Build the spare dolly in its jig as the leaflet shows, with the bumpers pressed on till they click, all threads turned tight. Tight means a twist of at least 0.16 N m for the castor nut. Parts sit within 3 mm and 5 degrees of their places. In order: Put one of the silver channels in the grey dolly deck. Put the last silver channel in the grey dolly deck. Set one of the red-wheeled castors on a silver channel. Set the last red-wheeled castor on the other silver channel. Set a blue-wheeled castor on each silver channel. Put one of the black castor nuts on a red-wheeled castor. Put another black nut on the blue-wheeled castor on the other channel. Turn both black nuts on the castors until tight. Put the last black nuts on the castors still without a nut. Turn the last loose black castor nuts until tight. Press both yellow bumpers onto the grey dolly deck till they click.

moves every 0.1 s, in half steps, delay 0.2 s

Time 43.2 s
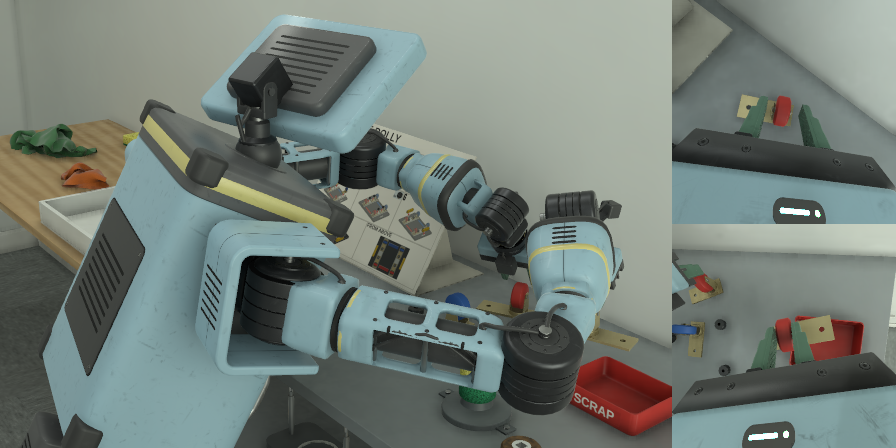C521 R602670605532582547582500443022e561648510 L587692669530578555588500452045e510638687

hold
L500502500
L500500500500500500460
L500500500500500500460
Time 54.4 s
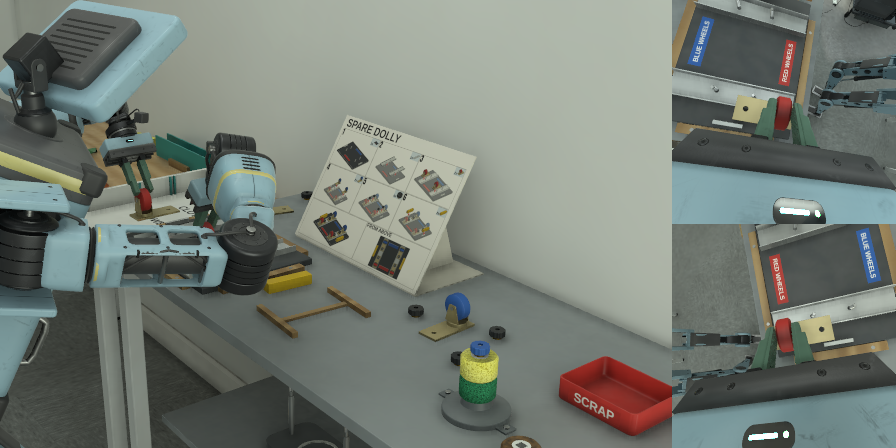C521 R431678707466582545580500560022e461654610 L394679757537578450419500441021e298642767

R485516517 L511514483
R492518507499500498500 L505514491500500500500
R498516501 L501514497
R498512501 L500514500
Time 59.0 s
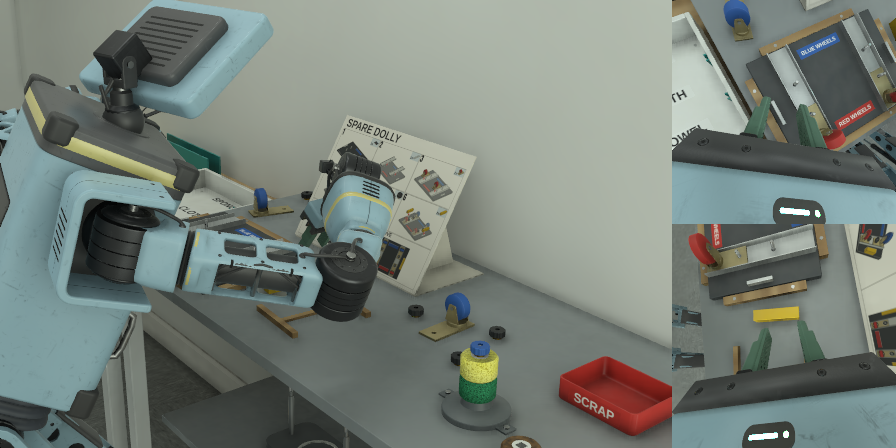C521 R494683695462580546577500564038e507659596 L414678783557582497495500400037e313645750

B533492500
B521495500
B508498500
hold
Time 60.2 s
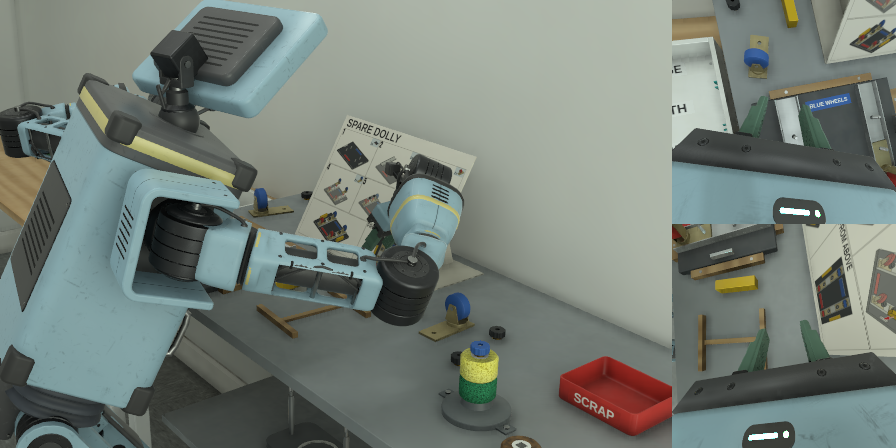C521 R523682684462580546577500564045e525659588 L435678790554581520535500406044e332642756

R589500414 L535506534500430500500e563492561
R585490422 L534500532502430499500e580492567
R575496428 L532502533502428499500
R563494441 L532500533501428497500
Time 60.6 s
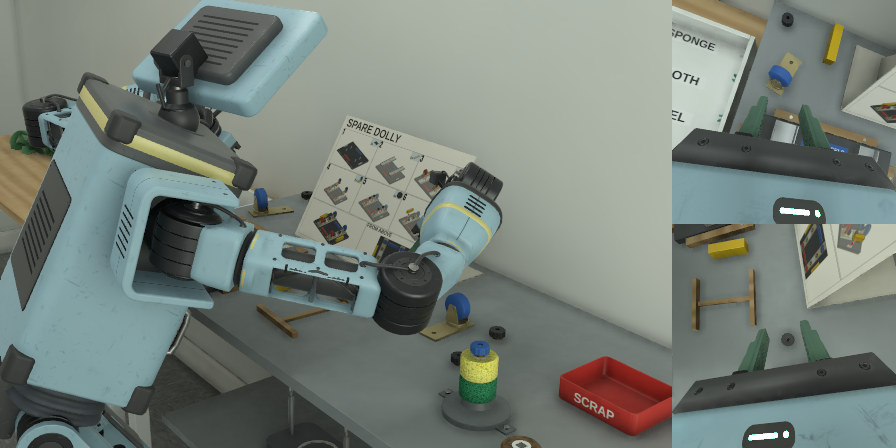C521 R543680666462580546577500564045e525656577 L444679797538581545577500436044e345640769

R548498453500498500500 L531502531502430499500
R536498466 L529502525502430499500
R525498477 L523502521502430499500
R513500489 L517502517503432501500
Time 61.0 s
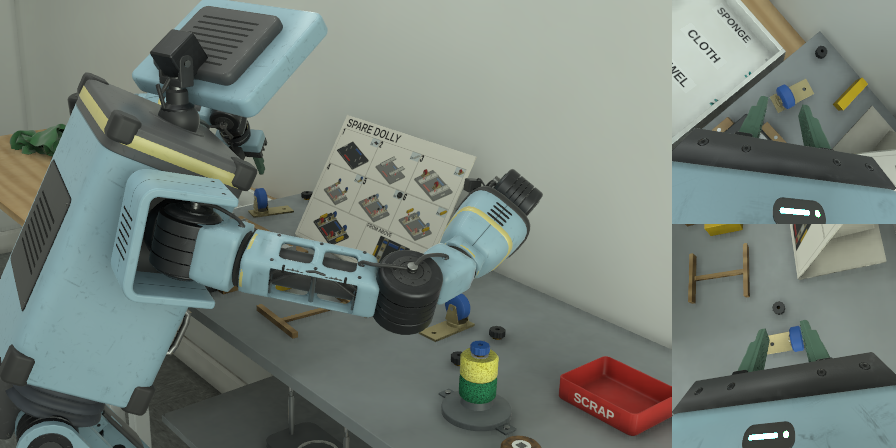C521 R554679655461580546577500564045e525654574 L451679804510580559599500483044e368639781

R506500493 L513500512503436501500
L507500508503450501500e565498511
L504500505503464501500e545494506
L501500504502478499500
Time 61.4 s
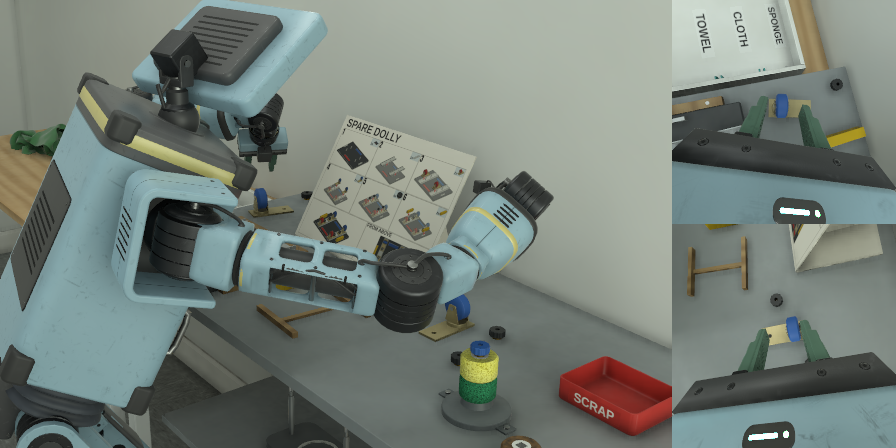C521 R556679653461580546577500564045e525653574 L454679807482579559596500529044e386639785

L501500502500488500500
hold
hold
hold
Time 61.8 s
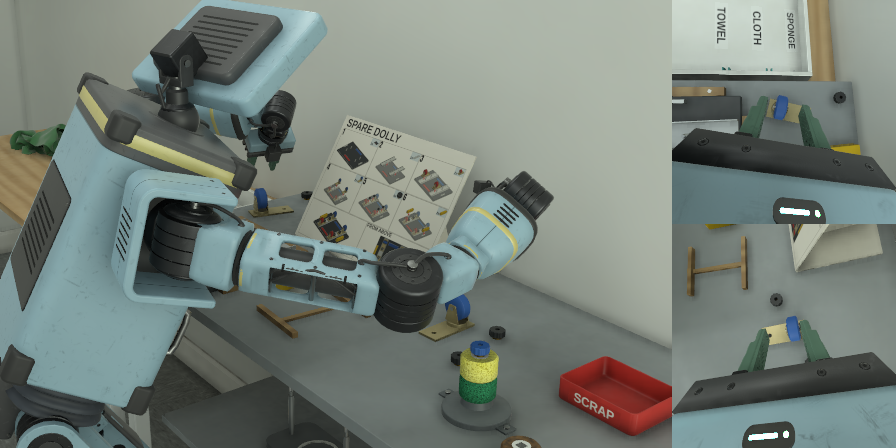C521 R556679653462580546577500564045e525653574 L454679807475578557592500540044e390638786

R500510506 L499512503
R503520512 L498524505500502500500
R500534517500502500500 L495538510
R498544516 L494548513500502500500
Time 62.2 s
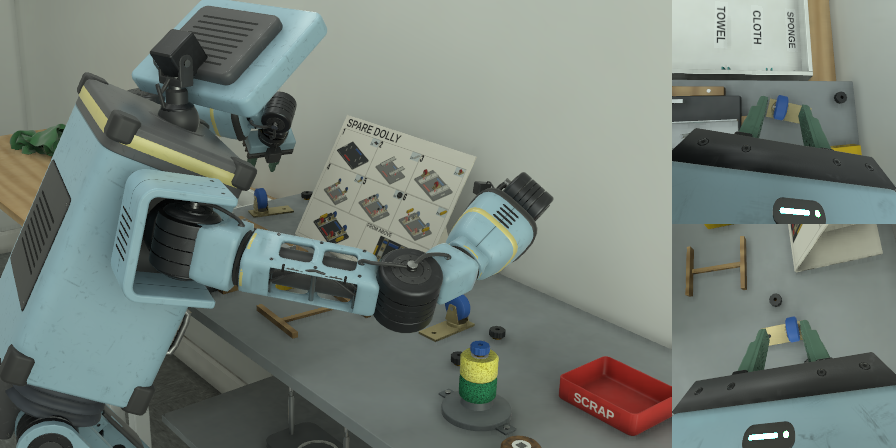C521 R556681654461580546577500564045e525654575 L454682808476578557592500539044e390639786

R494546513 L494548513
R493540509 L495540510
R494530507 L497530508
R496520506 L498522507
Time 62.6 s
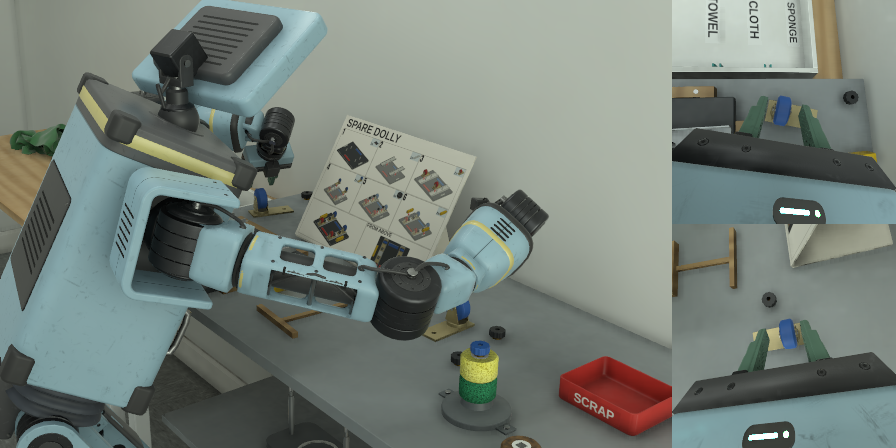C521 R555690657462580546577500564045e524659576 L453692810476578557592500538044e388641786

R497512503 L500512504
L498506501
R500502500
hold
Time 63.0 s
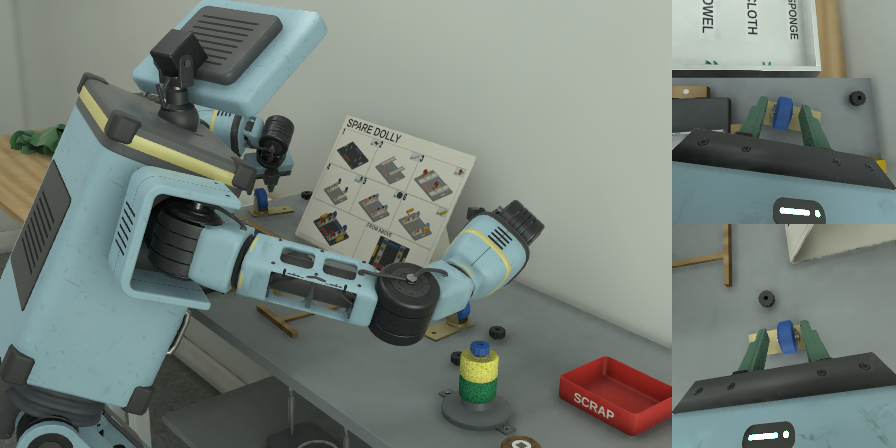C521 R555693658462580546577500564045e524660577 L452695811476578557592500538044e388642786

R500500500500500500460 L500500500500500500460
R500498500500500500460 L500500500500500500460
R500498500500500500460 L500500500500500500464
R500500500500500500471 L500500500
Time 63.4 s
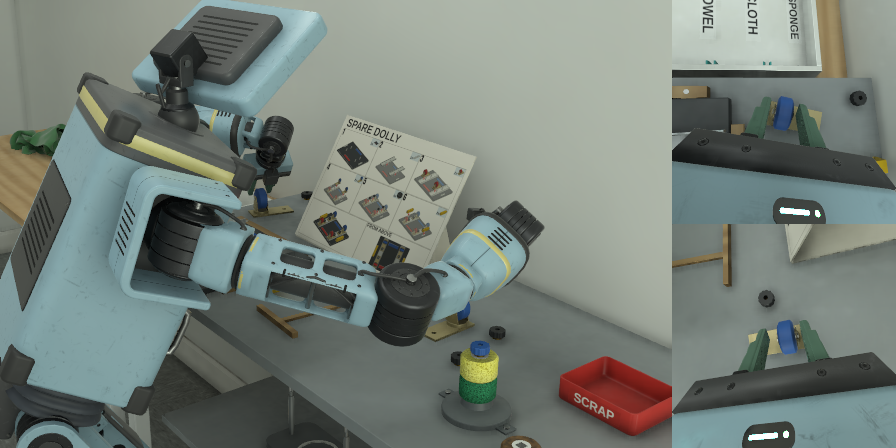C521 R555694658462580546577500564029e524660577 L452695811476578558592500538022e388642786

hold
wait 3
R500486500 L500496500
R497472503 L500492500
R481452518 L500482500
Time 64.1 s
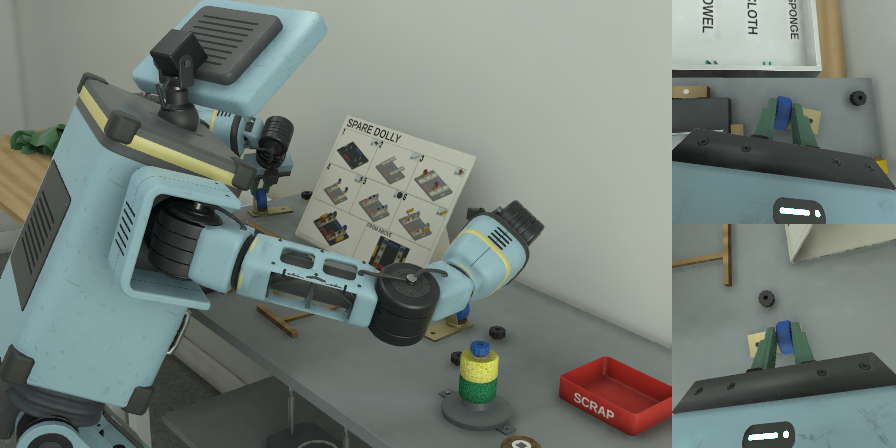C521 R555693658462580546577500564022e524660577 L452695811476578557592500538021e388642786

R461444537 L500476500500502500500
R435452560 L499470498500512500500
R418468575500502500500 L497468497500524500500
R407478581 L494470496501544497500
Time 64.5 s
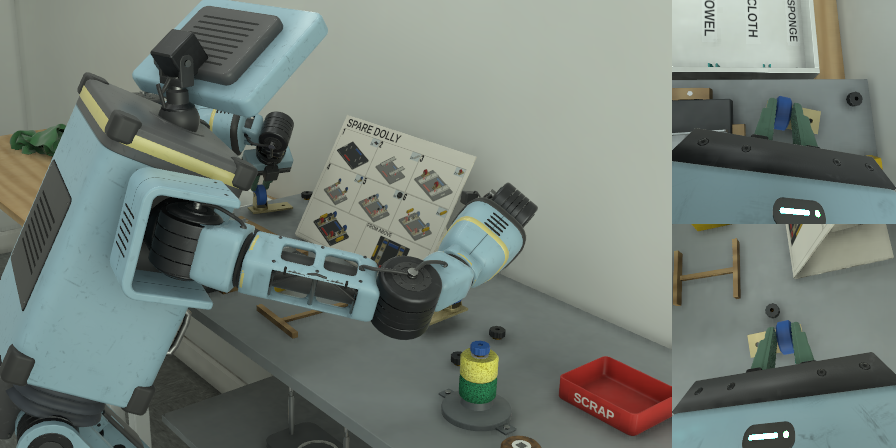C521 R549684664462580546577500564022e525657579 L452691811477578558593500537021e387641785

R406482584500502500500 L489474494501564497500
R406486584 L485478489500574500500
R406488584 L483482485500576500500
R408490583502502499500e496492562 L485484484500578500500e394498453
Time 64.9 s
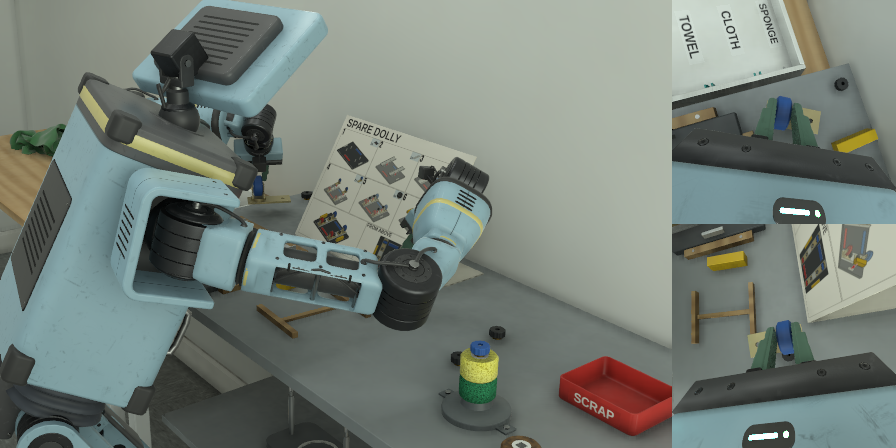C521 R529679682463580546578500563022e525657588 L451685810501578562600499499021e370639782

R408490583 L485486482500578500500e395502446
R408490583500502500500 L483488479500578500500e405500443
R407492581 L480490478502578499500e422488443
R418490575 L481488479501572497500e439468449
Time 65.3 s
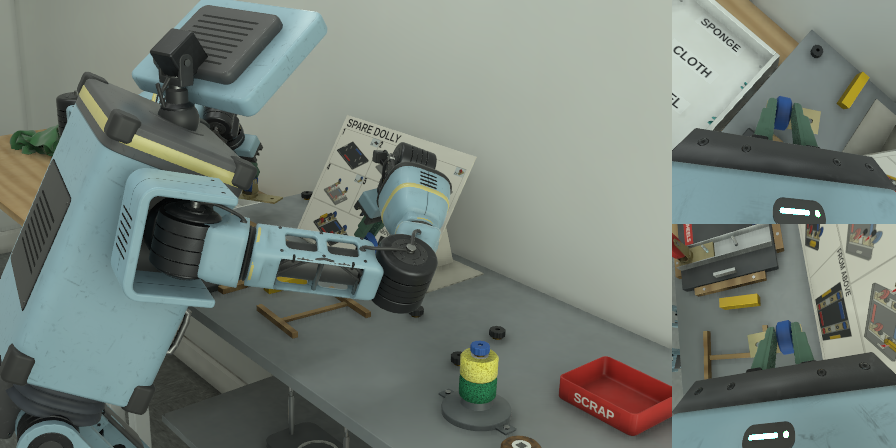C521 R508678701463580547579500562022e523656603 L447682806535579551583500444021e348638771

R426492568500502500500 L482488481499564498500e459454460
R432492561 L482488481500560500500e471460470
R438496554 L482492481500560500500
R443494552503502501500 L480494482500560500500
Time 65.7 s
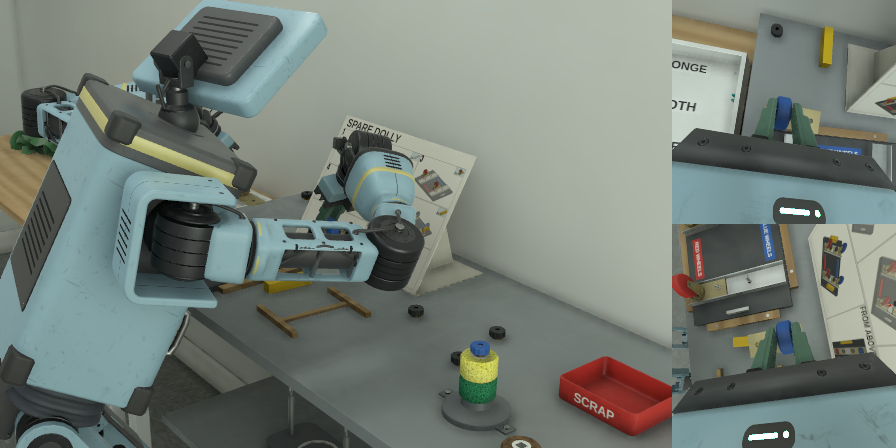C521 R490676717464581547579500561022e518654619 L443680802556578527544500410021e338631762

R450494548 L477494479502562499500
R456494541 L473492476502568499500e498530501
R463496532500502500500 L473492476500574500500
R471496524 L473494476499578498500
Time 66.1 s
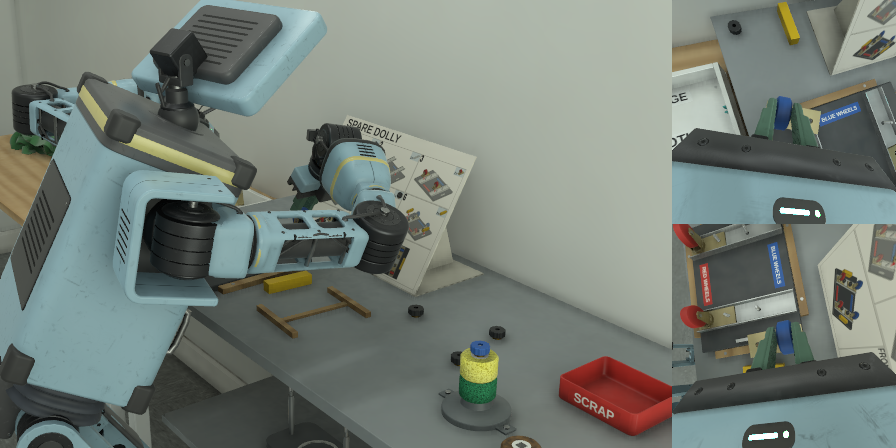C521 R478676728464580548580500560022e513652630 L438679798562578500500500400021e336634760

R481496516 L473496476502578499500
R490498508 L477494479502576499500
R497498503 L481494484500566500500e542510535
L485498489500552500500
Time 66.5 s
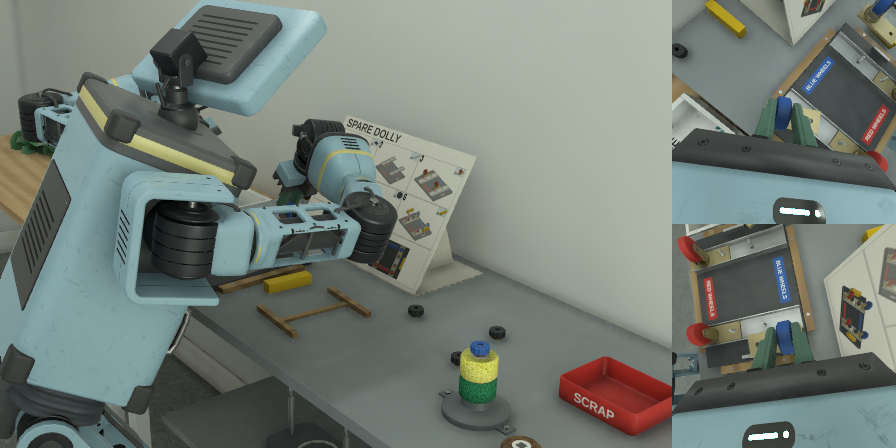C521 R472675733465580548580500560022e510651634 L432678793553578467446501416021e342637766

L489500494500534500500
L494498496500518500500
L497498497501508502500
hold
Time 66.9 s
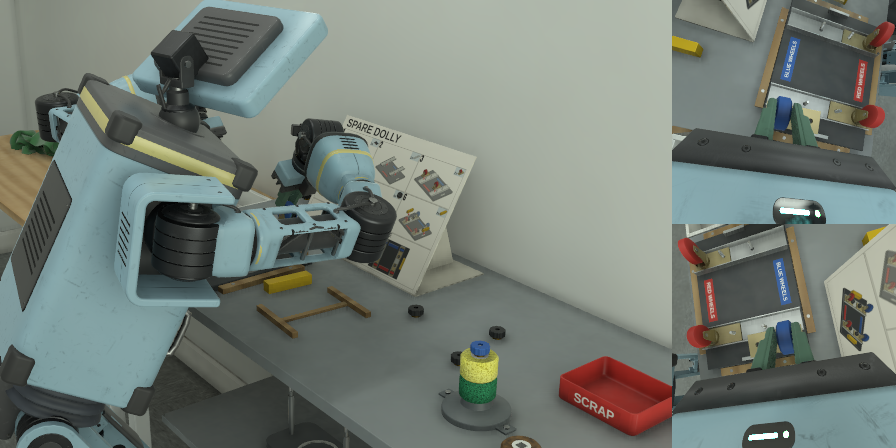C521 R472675733465580548580500560022e510651635 L429677791539578451421500439021e347638770

hold
hold
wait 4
R496500506 L504500494
R491504514 L511504485
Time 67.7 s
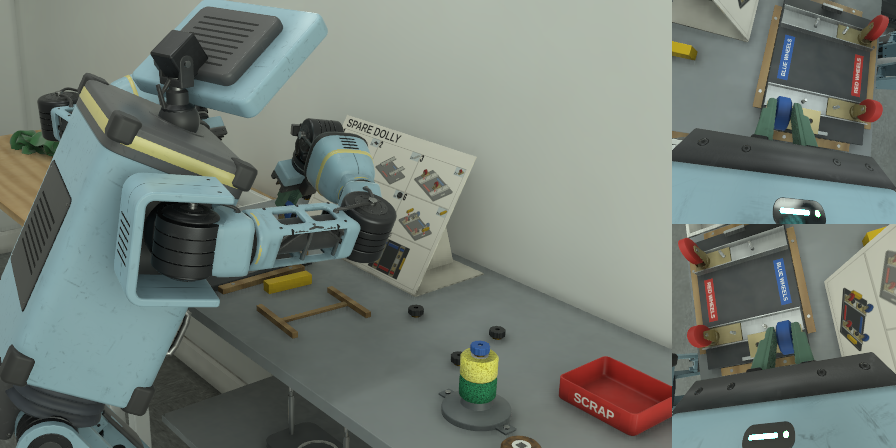C521 R472675733464580548580500560022e510651635 L429677791537578450420500440021e347638770

R482508524500498500500 L522508474
R478512532 L528508468
R478514532501498502500 L528510468
R482516526 L522514474
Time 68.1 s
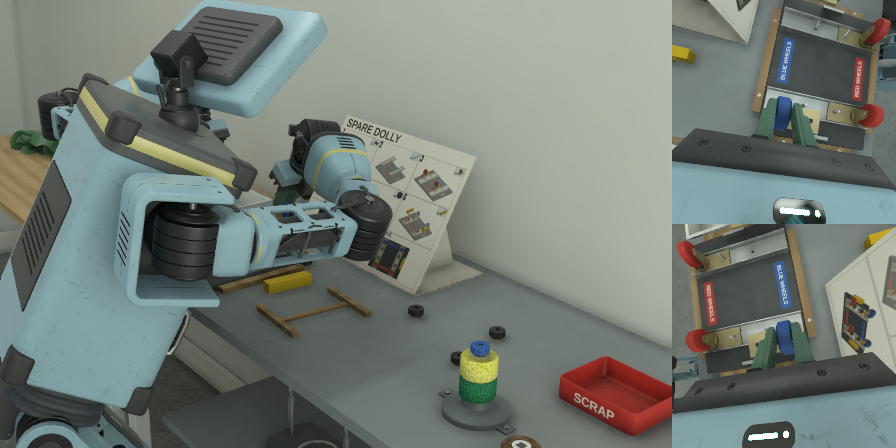C521 R469677737464580548580500560022e506651639 L433679787537578450420500440021e348638770

R489520517 L515516483
R495522509500500500500 L507518491499500503500
R497518503 L502516495
R498514501 L499512498500500500500
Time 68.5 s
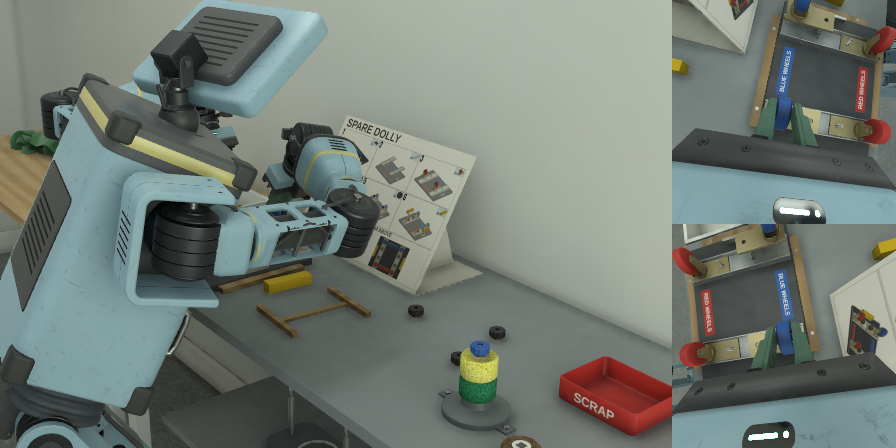C521 R466681742463580548579500561022e503653643 L437682782537578450420500440021e349637771

R499512498 L500512500
R499512498 L500514500
R501518497 L500518500
R499526498 L498520501
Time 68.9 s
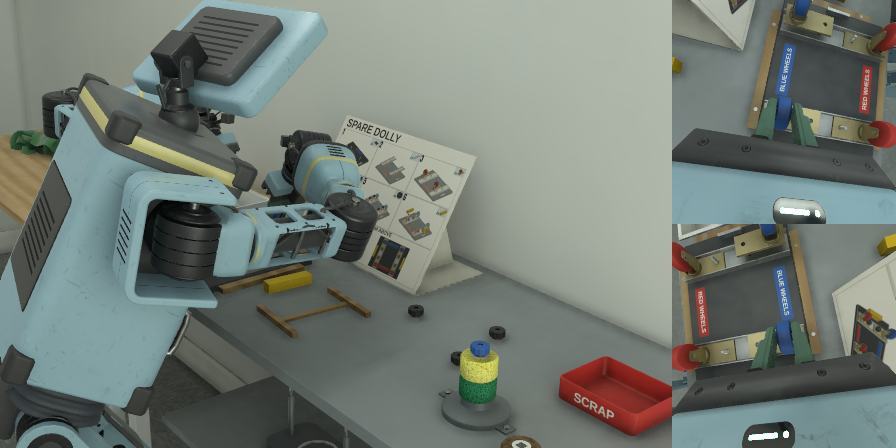C521 R466684743463580548579500561022e503655643 L437686781537579450420500440021e349637771

R499530498 L498518501
R497530499499498496500 L500516500
hold
hold
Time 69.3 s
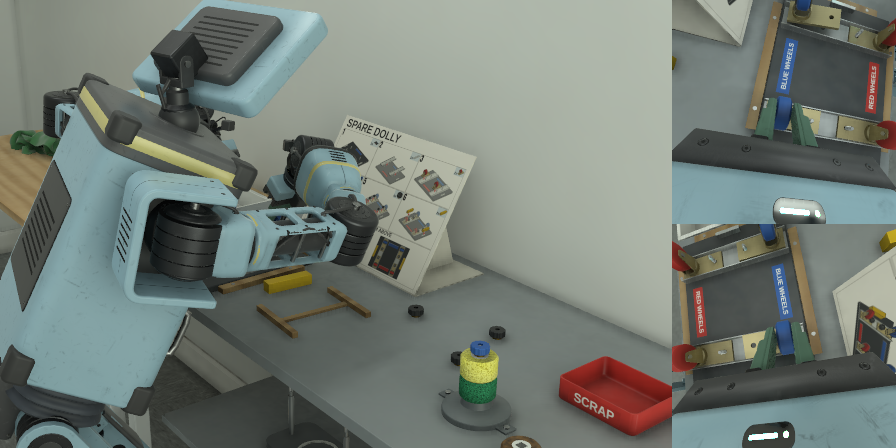C521 R467686743462579548580502560023e503657642 L437690781537579450420500440021e349637771

hold
R492512497
R492498497
R494478496
R499460496
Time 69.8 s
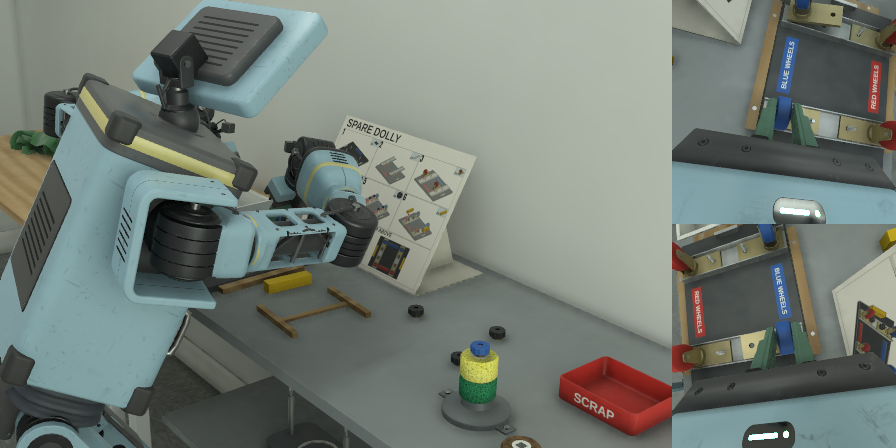C521 R467687743462579548580501560023e502656642 L437690781537578450420500440021e349637771

R506454489
R514456480
R521468470500502500500
R524480467502504499500
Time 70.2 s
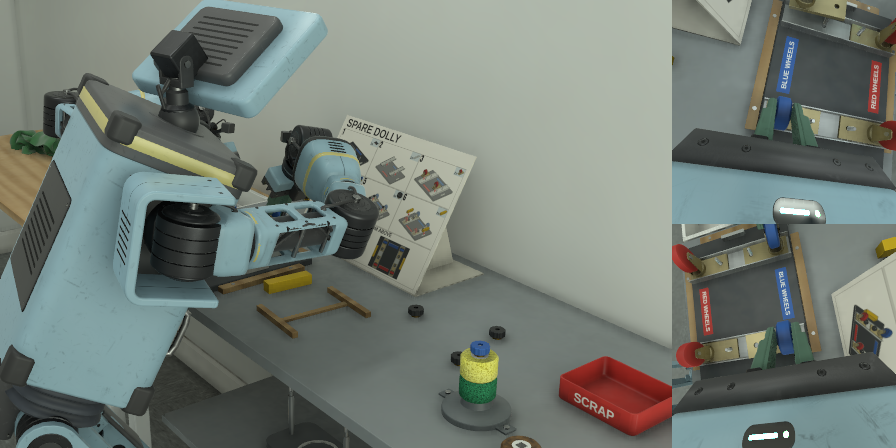C521 R467679741463580547579500561022e505651641 L437690781537578450420500440021e349637771

R519490471
R513494478
R508498486
R504498494
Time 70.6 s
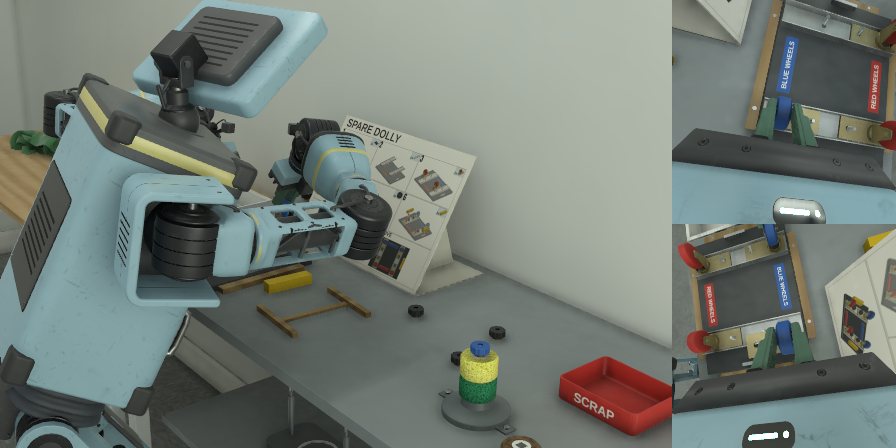C521 R471675735464580549580499560021e510651635 L437690781537578450420500440021e349637771

hold
hold
R500500500
hold
hold
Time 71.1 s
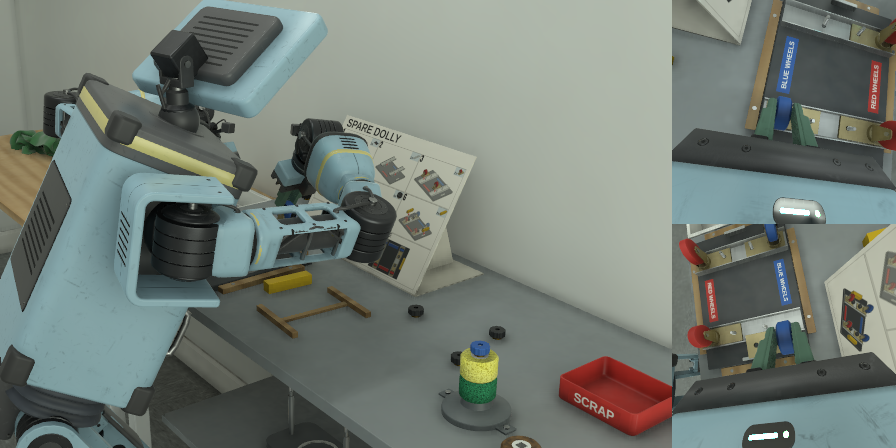C521 R472675733464580548580500560021e510651635 L437690781537578450420500440021e349637771

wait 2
R496500506
R491504514499500498500
R484508526501500497500
R479512534501498497500
R479516534501498497500
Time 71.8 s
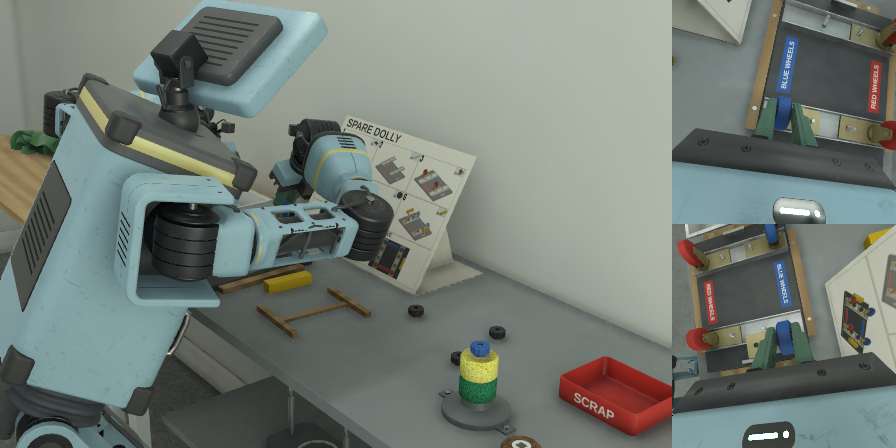C521 R470676736465580549580499560021e508651637 L437690781537578450420500440021e349637771

R483518528
R489520517502500499500
R495522509
R499518503
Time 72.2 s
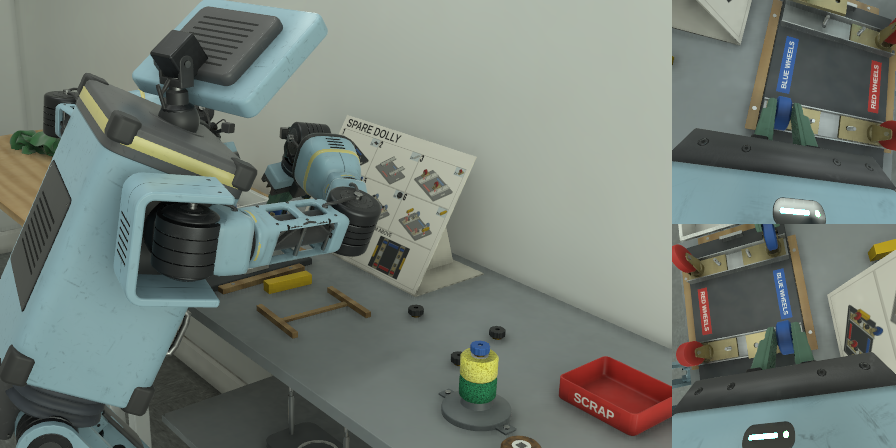C521 R467680742466580549580497561021e504652642 L437690781537578450420500440021e349637771

R500514500
R500512500
R500514500
R499518498
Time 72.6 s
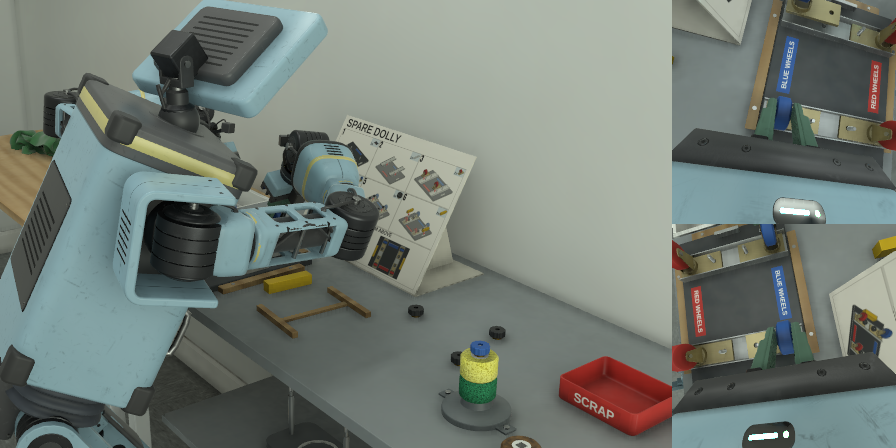C521 R466684743466580549580497561021e503654642 L437690781537578450420500440021e349637771

R499522498
R497520499
R498516501
hold
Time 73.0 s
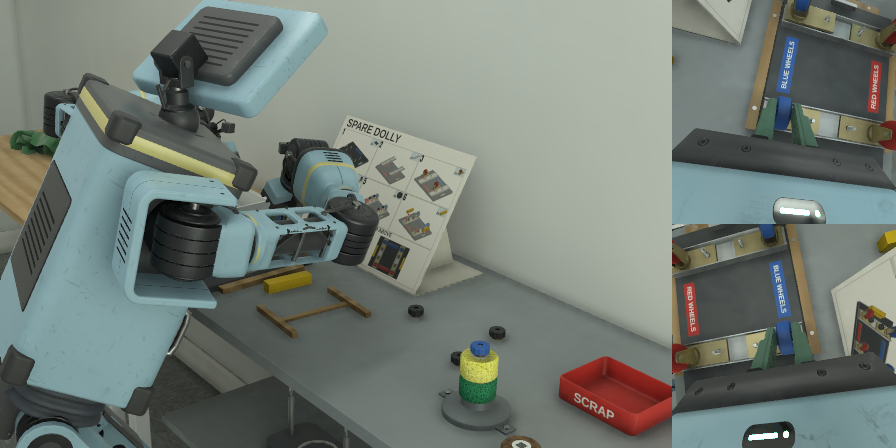C521 R466689743466580549580496560022e503656642 L437690781537578450420500440021e349637771

hold
R496502500500500500516 L497500499500498500516
R495498498 L496498500
R500488496 L494488502e500508500
